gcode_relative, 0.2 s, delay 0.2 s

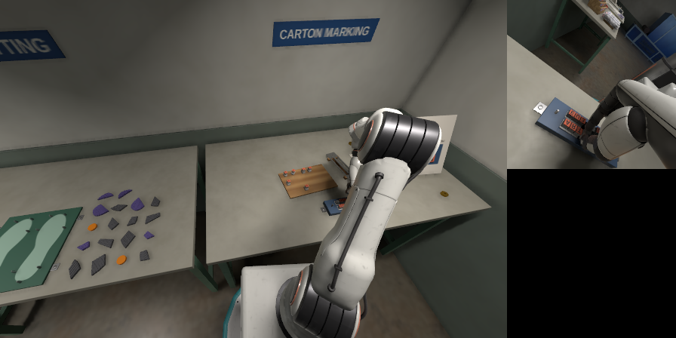R 447 -315 58, 1 7 -100, -100 -9 -1, 1, tips 21 50 176, 23 79 178, 9 65 89, -14 61 79, -31 60 72. Base. Camera 21 151 729, 67 -3 -74, -5 -100 0

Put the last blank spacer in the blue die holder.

G91 G1 X-1.0 Y0.6 Z-4.4 A0.0 B0.0 C0.0 S0.4
